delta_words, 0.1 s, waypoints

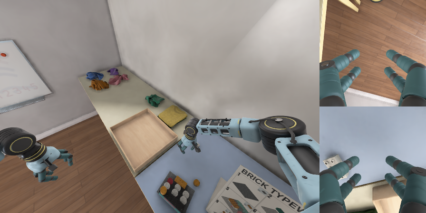R 172 675 353, 0 100 -1, -92 0 -38, 45, tips 18 -31 131, 19 30 131, -19 31 131, -19 -31 131. L -427 518 179, 0 100 1, -49 1 -87, 45, tips 18 31 131, 19 -30 131, -19 -31 131, -19 30 131. Base. Camera 739, 0 67 74, 100 0 0

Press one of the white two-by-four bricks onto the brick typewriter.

R right 22 up 2 away 17 tipaway 0 close 1t500499500i500500500m500500500r500501500 L right 0 tipaway 1 close 1t500500500i500500500m500500500r500499500 B500499500
